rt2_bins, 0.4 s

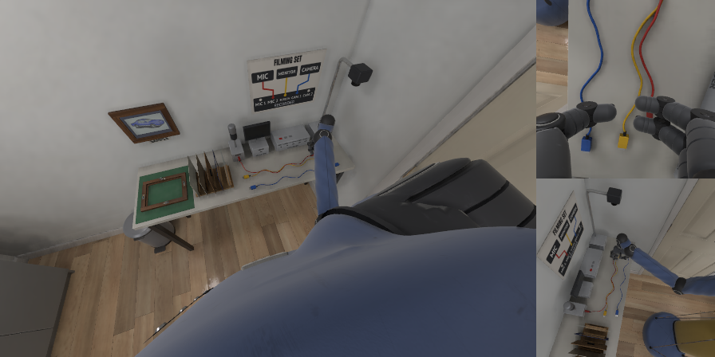R 617 -659 64, 1 0 -100, 100 -10 1, 23, tips 0 -24 159, 15 21 160, -15 22 160. Base. Camera 117 -41 931, 48 -26 -84, -48 -87 0

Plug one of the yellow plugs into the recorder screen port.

0 128 128 128 128 128 128 217 128 128 128 128 128 128 128 128 128 125 75 128
